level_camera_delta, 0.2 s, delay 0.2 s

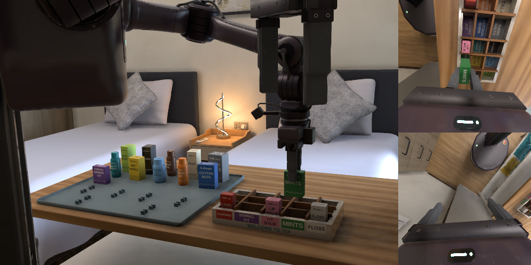R 92 45 470, 0 100 0, -20 0 98, 110. L 212 304 1020, 0 100 1, 46 0 89, 23. Base. Camera 448, -1 19 98, 100 4 0

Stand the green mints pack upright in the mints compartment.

R499500501500500500500 L503508499500500499497 B500500500
